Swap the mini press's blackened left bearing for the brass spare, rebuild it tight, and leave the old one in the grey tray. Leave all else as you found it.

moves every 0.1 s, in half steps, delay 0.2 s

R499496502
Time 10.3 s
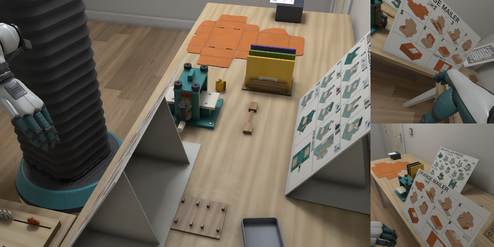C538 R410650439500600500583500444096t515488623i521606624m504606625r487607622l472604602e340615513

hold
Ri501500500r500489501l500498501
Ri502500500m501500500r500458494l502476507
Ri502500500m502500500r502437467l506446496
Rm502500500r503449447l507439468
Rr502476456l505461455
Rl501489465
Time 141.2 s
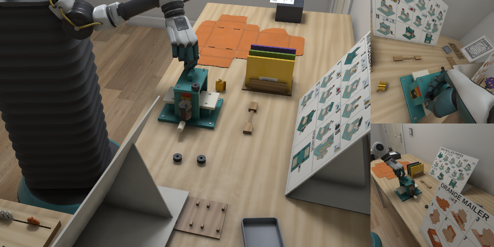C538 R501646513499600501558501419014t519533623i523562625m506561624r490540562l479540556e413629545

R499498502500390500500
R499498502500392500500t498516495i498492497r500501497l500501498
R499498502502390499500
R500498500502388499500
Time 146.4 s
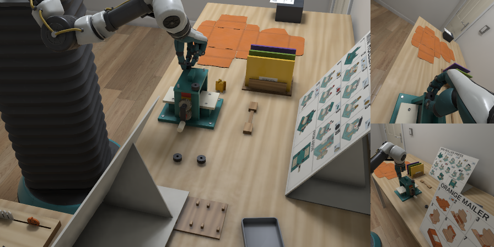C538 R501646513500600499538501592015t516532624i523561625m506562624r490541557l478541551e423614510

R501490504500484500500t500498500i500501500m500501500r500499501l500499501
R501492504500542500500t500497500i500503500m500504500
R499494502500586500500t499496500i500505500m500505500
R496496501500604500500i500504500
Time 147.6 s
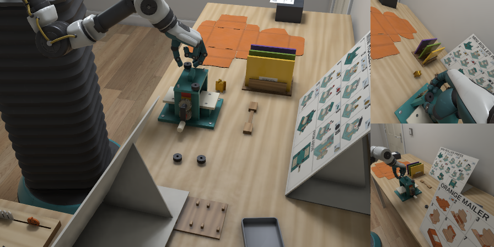C538 R502645513500600501599500490029t515525624i524569625m506569625r491539563l479540557e407630529

R499498504498610501500t500504500i500497500m501496500r500501502l500499502
R499498504497610503500t500505500i500496500m501494500
R499498504499610504500t500505500i500496500
R498500501499612502500t500505500i500496500m499498500
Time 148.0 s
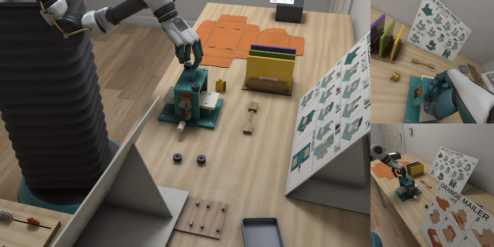C538 R502645513501600502561501421026t515526624i524567625m507566625r491540565l479539559e415627547

R498500501499610502500t500504500i500496500m499500499
R498496501498580501500t500499500i500496500
R497498503499534502500i500495500
R497500503502476501500t500502499i500499500
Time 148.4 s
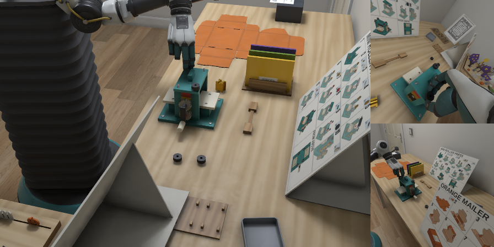C538 R502646513501600501486501401019t515530625i524563625m506564625r491540566l479539560e429617549

R497498503502428501500t500508498i499498499m500498499l500500499
R497498503500406500500t501513497i499496498m500495499r499500497l501501498
R497498503498398499500t501518495i499492497m500493498l501501497
R498496501498396499500t501519494i499490497m500492497r500500497
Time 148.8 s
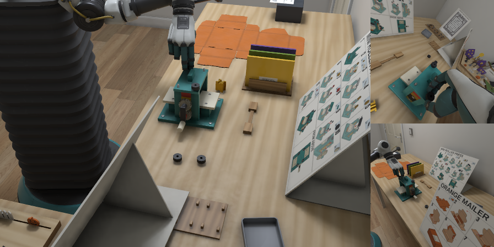C538 R502646513500600501503501400018t515530624i524562626m506564625r491540566l478539559e424621550

R500498500500398500500t500518494r500500497l501500498
R500498500500398500500l500500498
R500496500501398498500t499518494i498491497r500500497l500500498
R500496500501398498500r500500497l500500498
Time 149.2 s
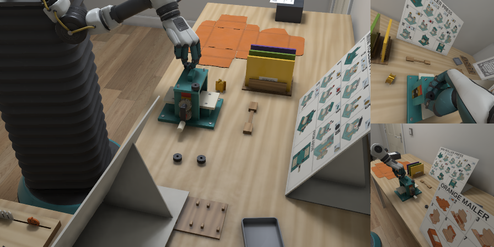C538 R501646513499600500571501429015t517532624i524561625m507563625r490540562l479540556e412629544

R499496502500398500500
R499496502502398501500r500501498l500501498
R502496501502398501500
R502496501502408499500
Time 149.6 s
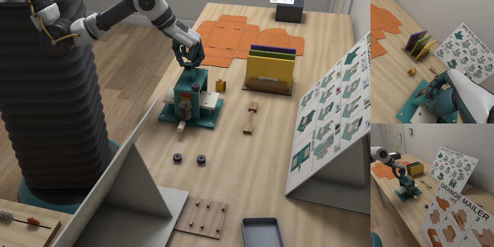C538 R501646513499600499600501507015t516532624i524561625m507563624r490540559l479540554e406628520

R501496502502420499500r500501499l500501498
R501496502502438499500
R501496502502454499500t500516495i499493498m499494498
R501494502502470499500t500507498i499497499m500497499l500500501
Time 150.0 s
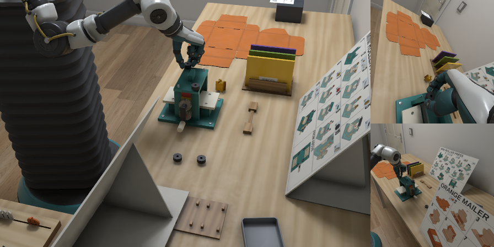C538 R501646513499600499580501560015t516532624i524561625m507563624r490541557l478541552e410623510

R501492502500484500500t500499500i500501500m500501500r500499501
R501492502500494500500t500497500i500503500m500503500
Rt500496500i500504500m500505500
Rt499495499i500507500m500506500r500500502l500500501
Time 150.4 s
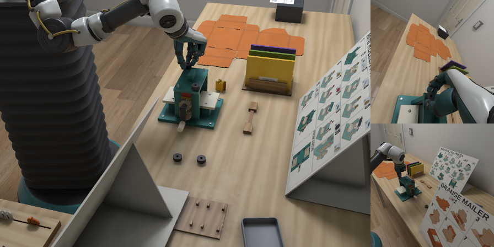C538 R501646513499600499563501577017t516530625i524562625m507563625r490541557l478541552e414619508

Rt499495499m500503500l501497503
Rt499497500r500501504l501499503
Rt499499500r500500504
Rt500501500l500500502
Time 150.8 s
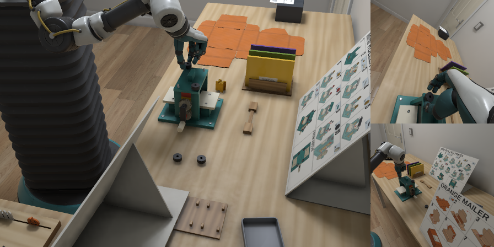C538 R502646513500600500563500578029t516525624i524568625m507569625r490541559l478540553e414619508

R498498501t500501500m500501501
Rr500500502l500500502
Rl500500502
Rr500500502
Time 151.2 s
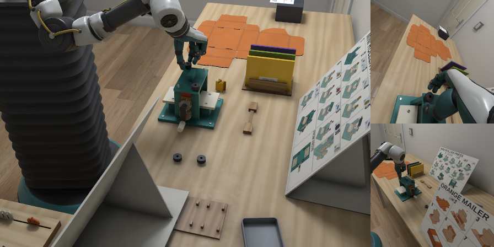C538 R502646513500600500563500578030t515524624i524569625m506569625r491541563l478539556e414619508

Rl500500502
R498496501500516500500r500500501
R498496501500554500500
R498496501500586500500
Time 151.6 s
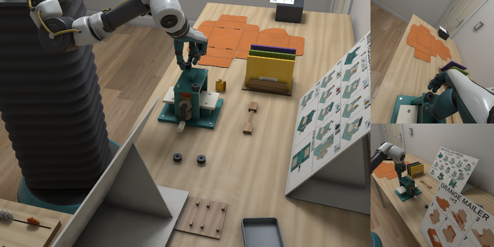C538 R502646513499600500566500575030t515524624i524569625m506570626r491541565l478540559e413620508

R497496503500598500500
R498496506498602499500
R501496504498604499500
R501496502498602499500
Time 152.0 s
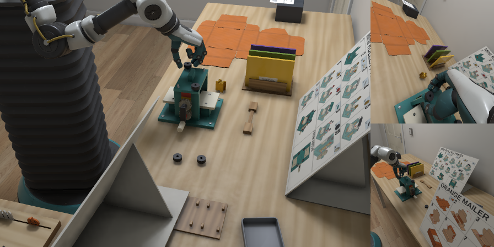C538 R501646513499600501599501516030t515524624i524569625m506570626r491541566l478540559e406628519

R499498502498600501500
R497498503498602501500
R499498504498602501500
R499498504498602501500t500504500i500496500m500494500
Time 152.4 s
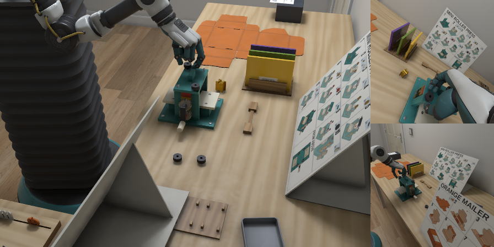C538 R501646513500600502582501443030t515524624i524569625m506570626r491541566l478540559e410630539

R499496502498602501500
R496498499498602501500t500504500i500496500m499495500
R494500498499604502500t500504500i500496500m499501500
R496498501499588502500i500496500
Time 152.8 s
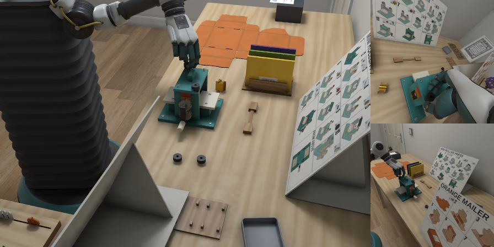C538 R502646513501600501520500402022t515528624i524565625m507564626r491541566l478540559e421623549

R499496504499552502500t500499500i500496500
R499498504500502500500i500495500
R498500501500444500500i500495500
R498498501500404500500t501507499i499498499m500496499
